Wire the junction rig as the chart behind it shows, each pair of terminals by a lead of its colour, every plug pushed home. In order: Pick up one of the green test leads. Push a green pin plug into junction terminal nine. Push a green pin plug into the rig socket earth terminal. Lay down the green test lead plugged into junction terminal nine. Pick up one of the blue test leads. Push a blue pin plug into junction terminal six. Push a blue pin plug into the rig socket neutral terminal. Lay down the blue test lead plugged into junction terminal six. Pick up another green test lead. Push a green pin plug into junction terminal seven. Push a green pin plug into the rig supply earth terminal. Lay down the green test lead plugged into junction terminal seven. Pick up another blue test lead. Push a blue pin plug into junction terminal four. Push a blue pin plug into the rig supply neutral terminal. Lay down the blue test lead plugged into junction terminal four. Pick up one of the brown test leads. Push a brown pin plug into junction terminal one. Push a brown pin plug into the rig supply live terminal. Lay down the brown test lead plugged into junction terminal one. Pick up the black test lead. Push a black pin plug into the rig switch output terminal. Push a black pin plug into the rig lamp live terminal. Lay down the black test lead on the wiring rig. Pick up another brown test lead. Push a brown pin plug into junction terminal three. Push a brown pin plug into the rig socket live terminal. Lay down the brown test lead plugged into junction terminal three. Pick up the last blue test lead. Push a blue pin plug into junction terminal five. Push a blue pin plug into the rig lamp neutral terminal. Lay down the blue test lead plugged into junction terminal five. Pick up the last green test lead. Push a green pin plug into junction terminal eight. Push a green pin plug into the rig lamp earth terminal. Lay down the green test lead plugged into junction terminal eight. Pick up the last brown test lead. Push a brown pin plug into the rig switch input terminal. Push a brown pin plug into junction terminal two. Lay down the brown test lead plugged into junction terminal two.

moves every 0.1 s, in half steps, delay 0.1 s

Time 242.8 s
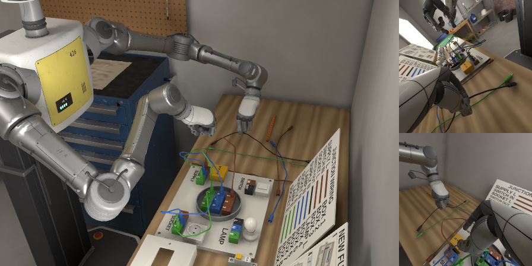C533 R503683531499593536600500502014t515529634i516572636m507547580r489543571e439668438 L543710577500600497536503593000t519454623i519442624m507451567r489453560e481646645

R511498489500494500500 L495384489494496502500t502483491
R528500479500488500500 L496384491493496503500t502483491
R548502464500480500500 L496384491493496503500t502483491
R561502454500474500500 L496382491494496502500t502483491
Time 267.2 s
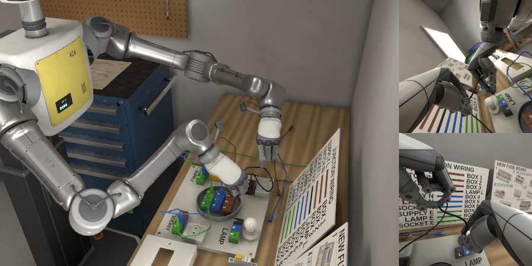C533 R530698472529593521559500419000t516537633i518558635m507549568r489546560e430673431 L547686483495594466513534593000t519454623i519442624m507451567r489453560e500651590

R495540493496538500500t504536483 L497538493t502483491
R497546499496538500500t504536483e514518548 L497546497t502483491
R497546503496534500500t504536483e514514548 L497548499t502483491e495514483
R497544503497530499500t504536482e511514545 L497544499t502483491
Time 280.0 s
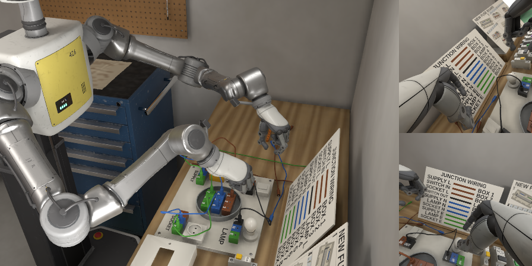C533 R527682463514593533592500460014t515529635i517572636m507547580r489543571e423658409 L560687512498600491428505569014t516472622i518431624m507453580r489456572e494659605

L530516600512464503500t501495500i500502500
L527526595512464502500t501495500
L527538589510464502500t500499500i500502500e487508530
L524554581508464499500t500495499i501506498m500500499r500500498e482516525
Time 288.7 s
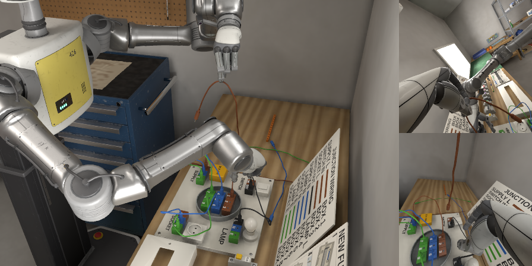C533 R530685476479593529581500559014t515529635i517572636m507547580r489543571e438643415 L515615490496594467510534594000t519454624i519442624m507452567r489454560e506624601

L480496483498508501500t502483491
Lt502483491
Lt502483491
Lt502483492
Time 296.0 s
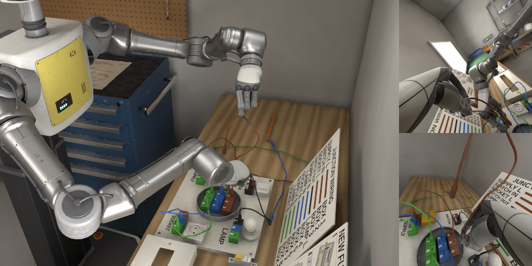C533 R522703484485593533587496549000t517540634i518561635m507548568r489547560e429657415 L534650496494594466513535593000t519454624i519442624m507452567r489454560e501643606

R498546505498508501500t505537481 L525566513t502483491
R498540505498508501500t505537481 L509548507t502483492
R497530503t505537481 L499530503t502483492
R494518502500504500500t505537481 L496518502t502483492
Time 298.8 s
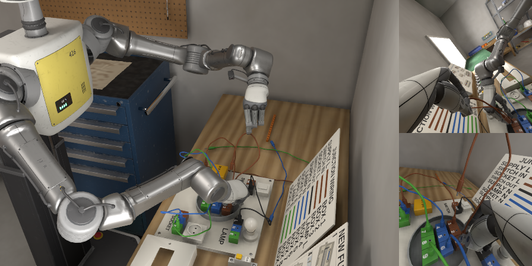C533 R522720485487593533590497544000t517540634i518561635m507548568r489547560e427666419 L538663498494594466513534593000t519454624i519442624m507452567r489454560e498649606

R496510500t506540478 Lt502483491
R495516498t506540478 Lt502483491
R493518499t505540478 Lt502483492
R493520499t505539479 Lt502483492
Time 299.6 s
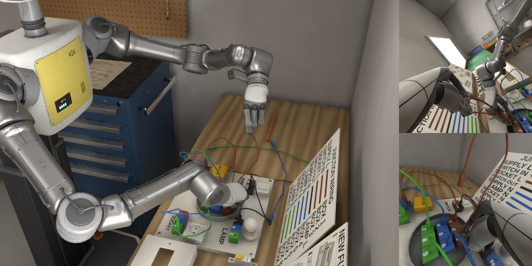C533 R522723485488593534590496544000t517541633i518561635m507548568r489547560e426667420 L538662498495594466513534593000t519454623i519442624m507452567r489454560e498649606

Rt505540479 Lt502483492
R495518498t505539479i508460476 Lt502483492
R495516498t504535483i507464481 Lt502483492
R497508499t503527488i505471486m500501499 Lt502483491
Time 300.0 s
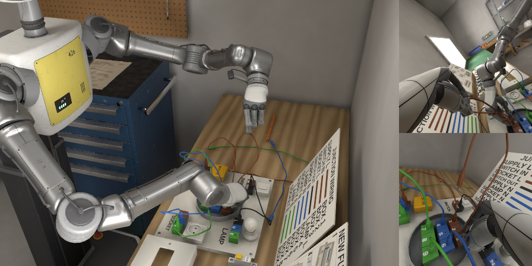C533 R522723485488593534590496543000t517541633i518561635m507548568r489547560e426667420 L538662498495594466513534593000t519454624i519442624m507452567r489454560e498649606

R497502499t502520493i504479492 Lt502483491
R497498499t501514496i502484495 Lt502483491
R498494501t501511497i499488496 Lt502483492
R499492503t501509497i495490496 Lt502483492
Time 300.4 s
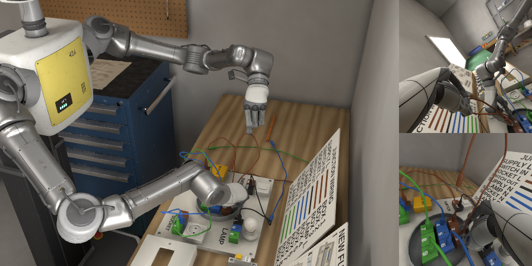C533 R522723485487593533590497544000t517539634i519562636m507549567r489547560e426667420 L538663498494594466513534593000t519454623i519442624m507452567r489454560e499649606

R498492501t501509498i500490497m500499501 Lt502483492
Rt501508498i500491497r500499501 Lt502483491
Rt501508498i501492498m500499502r500499502 Lt502483491
Rt501507498i501492498m500499503r500499502 Lt502483491
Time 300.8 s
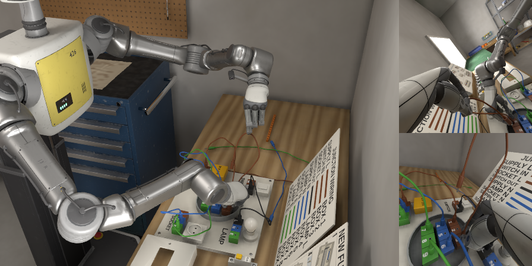C533 R522722485487593533590497544001t516538635i518562636m507548568r489546561e426667420 L538663498494594466513534593000t519454623i519442624m507452567r489454560e498649606

Rt501507498i501493498m500500503r500499502 Lt502483492
Rt501507498m500500503r500499502 Lt502483492
Rr500499502 Lt502483492
Rm500499502r500499502 Lt502483491
R497494499 Lt502483491
Rm499500502r500500501 Lt502483491
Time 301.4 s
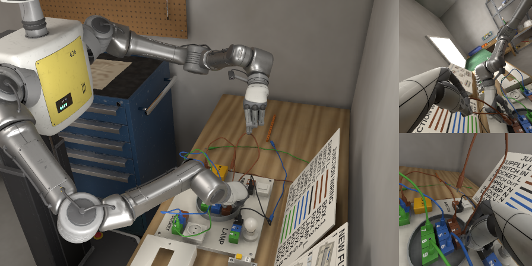C533 R522722485487593533590497544000t516538635i518562636m507547573r489544565e426667420 L538663498494594466513534593000t519454623i519442624m507452567r489454560e498649606

Rr500500501 Lt502483492
Rm500500501 Lt502483492
Rr500500501 Lt502483492
Rt500504499i500496499m500500501r500500501 Lt502483491
R497494499t499498499i499503499m500500504r500499503 Lt502483491
R500484496t499493499i499508499m500500506r500499505 Lt502483491
R503476488t499492499i499509499m500499504 Lt502483492
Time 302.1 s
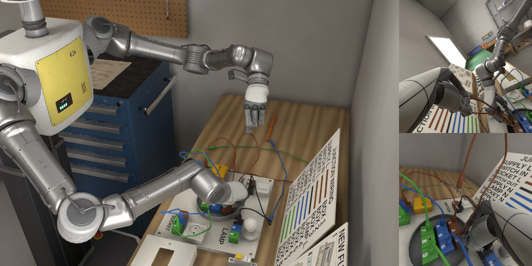C533 R522721485487593533590497544002t516537634i517564636m507547577r489544568e426666419 L538663498494594466513534593000t519454623i519442624m507452567r489454560e498649606

R506456478500502500500m500500502 L495498493t502483492
R506436469500504500500r500500501 L494498485t502483492e505494487
R506418463501508502500 L488498472t502483491
R502414460501510502500 L484498457t502483491
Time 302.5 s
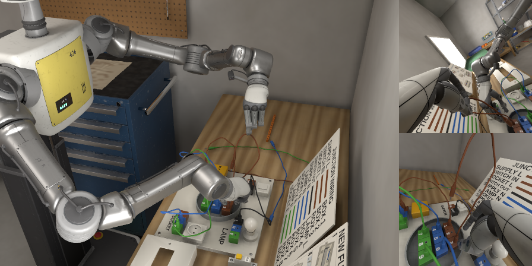C533 R524711480488594533591497542013t515530634i516571635m507547580r489543571e427660415 L538663496494594466513534593000t519454624i519442624m507452567r489454560e499648605

R496420450499512503500 L478498438t502483491
R489432437499512503500 L477496425t502483492
R484448431499512503500e478464459 L475498421t502483492
R483462434499510503500e476470464 L476498423t502483492
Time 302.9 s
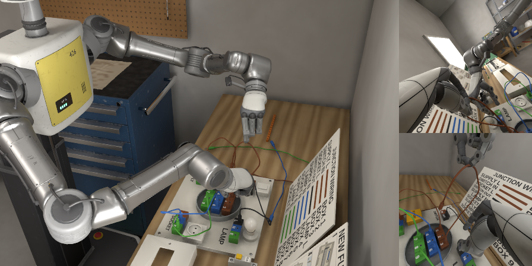C533 R523696469489593534594499533013t515530634i516572635m507547580r489543571e423653406 L534663483494594466513534593000t519454624i519442624m507452567r489454560e501649594

R485476450501508502500e481480476 L479498435t502483491
R489486470 L483496451499500498500t502483491
R494494485500502500500 L487498469t502483491
R497496497 L492498482t502483492
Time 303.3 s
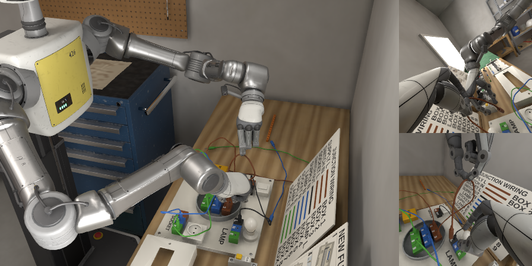C533 R521691459490593535596499529013t515530634i516572635m507547580r489543571e419650402 L530663470494594467514534593000t519454623i519442624m507452567r489454560e501648585

L495498493t502483492
Lt502483492
Lt502483491
Lt502483491
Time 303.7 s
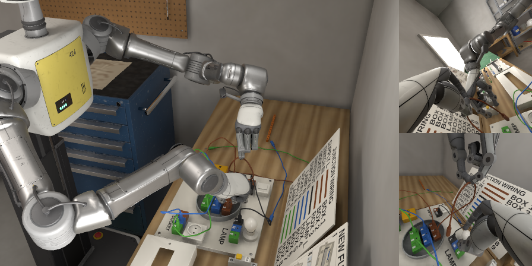C533 R521691459490593535596499529013t515530634i516572635m507547580r489543571e419650402 L530663468495594466514534593000t519454624i519442624m507452567r489454560e501648584

R498498501 Lt502483491
Lt502483492
Lt502483492
R499500503 Lt502483492
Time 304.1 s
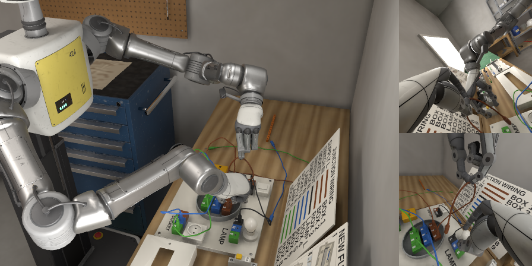C533 R521691459490593535596499529013t515530634i516572635m507547580r489543571e419650402 L530663468495594466514534593000t519454624i519442624m507452567r489454560e501648584

Lt502483491
Lt502483491
Lt502483491
Lt502483492
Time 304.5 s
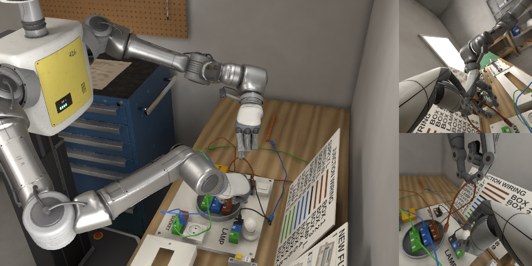C533 R521692459490593535596499529013t515530634i516572635m507547580r489543571e419650402 L530663468495594466514534593000t519454623i519442624m507452567r489454560e501648584

Lt502483492
Lt502483492
Lt502483491
R498498505501500502500t499497500i500504500 Lt502483491
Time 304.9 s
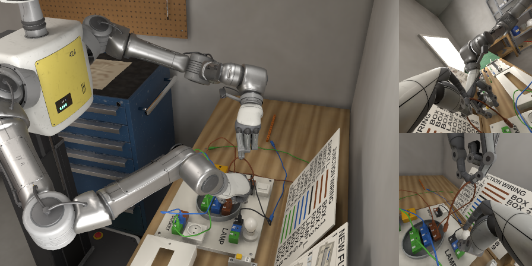C533 R521692459490593535596499529013t515530634i516572635m507547580r489543571e419650402 L530663468495594466514534593000t519454624i519442624m507452567r489454560e501648584

R496500517503500507500t499495500i500505500 Lt502483491
R495502535505500513500 Lt502483492
R491502551507500517500 Lt502483492
R490500559506500515500 Lt502483492
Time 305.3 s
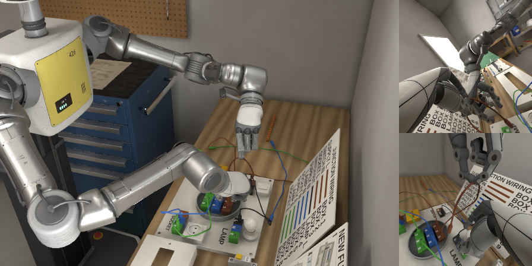C533 R520692465483591538596506529020t514525634i516576635m507547580r489543571e422650405 L530663468495594466514534593000t519454624i519442624m507452567r489454560e501648584

R487500547 Lt502483491
R490498528 L497496503t502483491
R492498512501500502500 Lt502483491
Lt502483492
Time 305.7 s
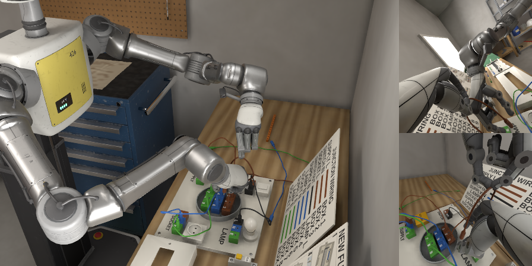C533 R518692472479590539595509529021t514525634i516576635m507547580r489543571e424651406 L529662469495594466514534593000t519454623i519442624m507452567r489454560e501648584

R498498501500500500500 Lt502483492
Lt502483492
Rt500502500i500498500 Lt502483491
R501498502503500497500t501504500i500495500 Lt502483491
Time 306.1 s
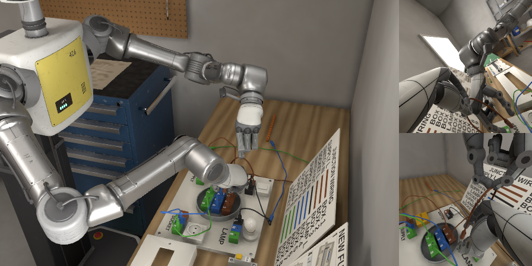C533 R518692472479590539595510529020t514525634i516576635m507547580r489543571e424651406 L530662468495594466514534593000t519454624i519442624m507452567r489454560e501648584

R503496501 Lt502483491
Rt501503500i500495500 Lt502483492
Rt500503501i500495500 Lt502483492
Ri500495500 Lt502483492
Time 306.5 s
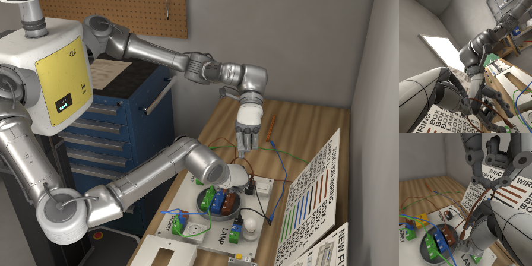C533 R519692472480589541595508529013t515529634i517570636m507547580r489543571e424651406 L530662468495594466514534593000t519454624i519442624m507452567r489454560e501648584

Rt500504500i500495500 Lt502483491
Rt501505500i500495500 Lt502483491
Rt501505500i501495500 Lt502483491
Rt501505500i501495500 Lt502483492
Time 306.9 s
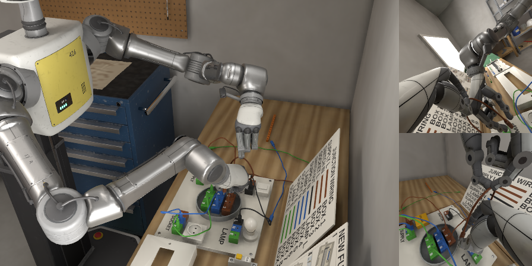C533 R519692472480589541595508529004t516535634i517564636m507547580r489543571e424651406 L530662468495594466514534593000t519454623i519442624m507452567r489454560e501648584

Rt501505500i501495500 Lt502483492
Rt500503500i500496500 Lt502483492
Rt501512496i502488495m500500499r500500499 Lt502483491
Rt503526489i505474487m500500497r500500497 Lt502483491
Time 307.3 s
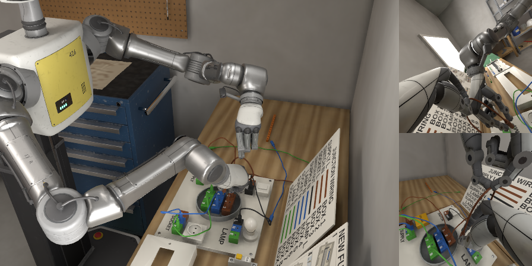C533 R519692472480589541595508529001t516537635i517561636m507547580r489543571e424651406 L530662468495594466514534593000t519454624i519442624m507452567r489454560e501648584

Rt505538480i508464478m500500496 Lt502483491
Rt504537481i507465480r500500497 Lt502483492
Rt505537482m500500497r500500497 Lt502483492
R493498503t504536482m500500497r500500497 L492500506t502483492
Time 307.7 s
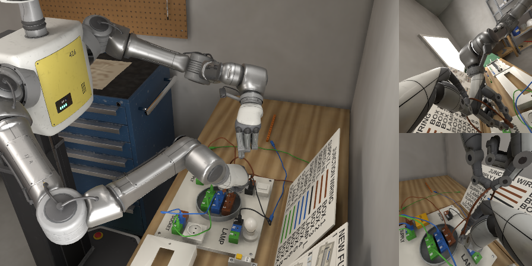C533 R519692472480589541595508529000t517539634i518560635m507547576r489543567e424651406 L530662468495594466514534593000t519454624i519442624m507452567r489454560e501648584

R476498506499504498500t504536482i507464479m500500497r500500497 L478506516t502483491
R459498511498506496500t504536481m500500497r500501497 L461514530t502483491
R438496518498510494500t504536482m500500497r500501497 L439520546t502483492
R426496521496512495500t504536482m500500497r500501497 L426526555t502483492
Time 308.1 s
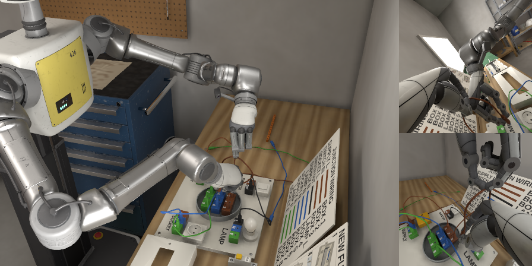C533 R512692474484590540597506524000t517539634i518560635m507547572r489544563e417654403 L522665474495594466513534593000t519454623i519442624m507452567r489454560e499653591

R420496521496512495500t504536482m500500497r500501498 L424528561t502483492
R422496520496512495500t504536482m500501497 L424530561t502483491
R422498520496512495500t504536482r500502499 L423532559t502483491
R427508518496512495500t504536482 L428540555t502483492
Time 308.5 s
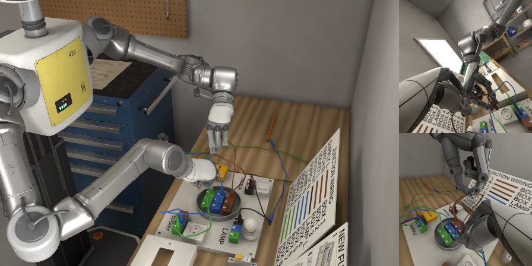C533 R496691478492592538599502515000t517539634i518560635m507548568r489546561e405660400 L507671486495594466513535593000t519454623i519442624m507452567r489454560e493661606

R435528517496512495500t504536482 L438558553t502483492
R452550514496512495500t504536482 L452576546t502483492
R473566509497510497500t504536482 L474588535t502483491
R489570505498508496500t504536482 L492586521t502483491
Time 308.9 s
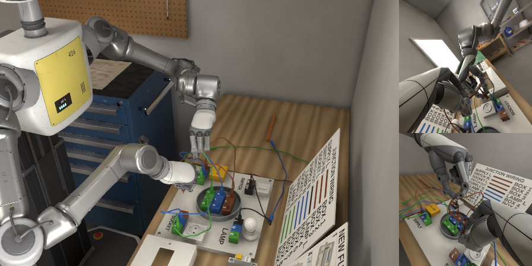C533 R486700480499593536600499506000t517539634i518560635m507549568r489547560e395670402 L497686496495594466514534593000t519454624i519442624m507452567r489454560e483670617

R498568501498506496500t504536482 L499576509t502483492
R498554501499506498500t504536482 L499556503t502483492
R496538500497504499500t504536482 L496536502t502483492
R496520502t504536482 L496520502t502483491
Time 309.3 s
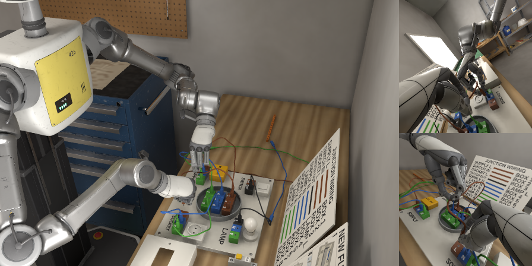C533 R486712480501594535600498502000t517539634i518560635m507549568r489547560e390678407 L497699497495594466514534593000t519454624i519442624m507452567r489454560e479674619

Rt504536482 Lt502483491
Rt504536482 Lt502483492
Rt504536482 Lt502483492
Rt504536482 Lt502483492
R498498501t504536482 Lt502483491
R498500501t504536482 Lt502483491
R498506501t504536482e504498498 Lt502483492
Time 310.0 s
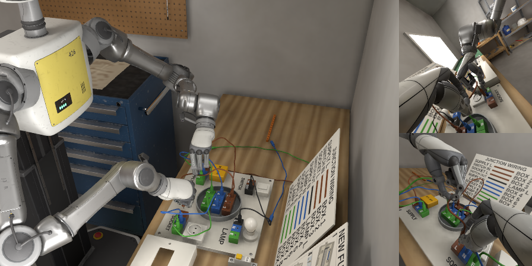C533 R486713480502594535600497502000t517539634i518560635m507549568r489547560e390678407 L497700497495594466514534593000t519454623i519442624m507452567r489454560e479675619

R497512499497502499500t504536482e503502501 Lt502483492
R499518498t504536482 Lt502483492
R498520501500500500500t504536482 Lt502483491
R498518501t504536482 Lt502483491
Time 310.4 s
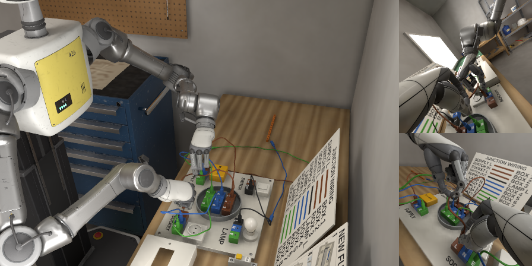C533 R486716480502594534600497502000t517539634i518560635m507549568r489547560e390679408 L497700497495594466514534593000t519454624i519442624m507452567r489454560e479675619

R498516501t504536482 Lt502483492
R498512501t504536482 Lt502483492
R498510501t504536482 Lt502483492
R498506501t504536482 Lt502483491
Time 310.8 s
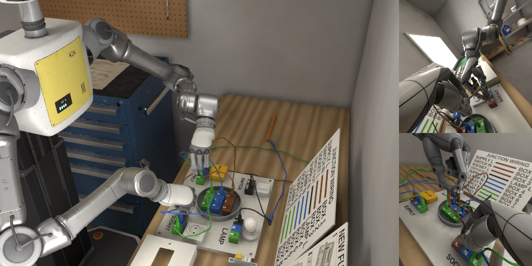C533 R486720480502594534600497502000t517539634i518560635m507549568r489547560e389680409 L497700497495594466514534593000t519454624i519442624m507452567r489454560e479675619

Rt504536482 Lt502483491
Rt504536482 Lt502483492
Rt504536482 Lt502483492
Rt505538480i508463477 Lt502483492
R496504502t505539479i508461476 Lt502483491
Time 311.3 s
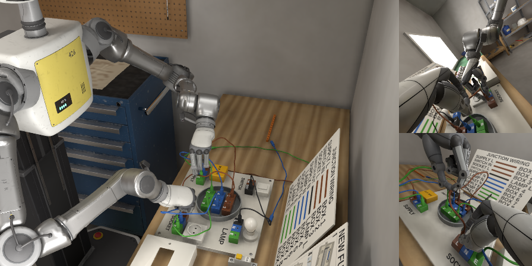C533 R486720480502594534600497502000t517539634i518560635m507549568r489547560e389681409 L497700497495594466514534593000t519454624i519442624m507452567r489454560e479675619

R496512502t505539479 Lt502483491
R496516502t505539480 Lt502483492
R494518502t505539480 Lt502483492
R494520502t505539479 Lt502483492
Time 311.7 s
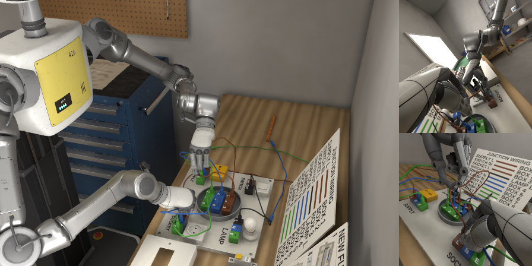C533 R486722480502594534600497502000t517539634i518560635m507549568r489547560e388682409 L497700497495594466514534593000t519454624i519442624m507452567r489454560e479675619

R494522501t504539480 Lt502483491
Rt504539480 Lt502483491
Rt505539479 Lt502483492
Rt505539479 Lt502483492
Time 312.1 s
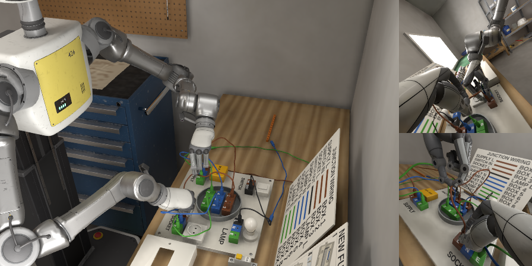C533 R486723480503594534600496502000t517540633i518560635m507549568r489547560e387682410 L497700497495594466514534593000t519454623i519442624m507452567r489454560e479675619

R494518502t505539479 Lt502483492
Rt505537480i508462477 Lt502483491
R496512502t503530486i506468483m500500499r500500499 Lt502483491
R498504501t502522491i504475489 Lt502483492
R500500500t501515495i503483493 Lt502483492
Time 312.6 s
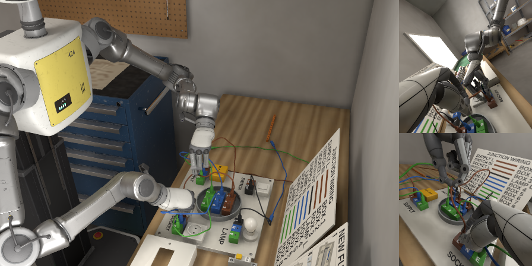C533 R486723480503594534600496502000t517540633i518561635m507549568r489547560e387682409 L497700497495594466514534593000t519454623i519442624m507452567r489454560e479675619

R500496500t501511497i502487496 Lt502483492
R500494500t501509498i500490497 Lt502483491
R498494501t501508498i500492497 Lt502483491
R498494501t501507498i500494498m500500501r500500501 Lt502483492
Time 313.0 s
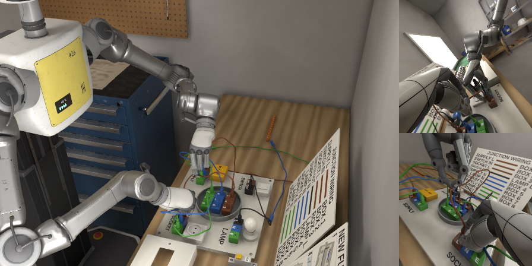C533 R486722480502594534600497502001t516537634i518561636m507548567r489547559e388682409 L497700497495594466514534593000t519454623i519442624m507452567r489454560e479675619

Rt501506498m500500502r500499502 Lt502483492
Ri501495498m500500503 Lt502483492
Rt501505498m500499503r500499502 Lt502483491
Rt501504499i500496499r500499502 Lt502483491
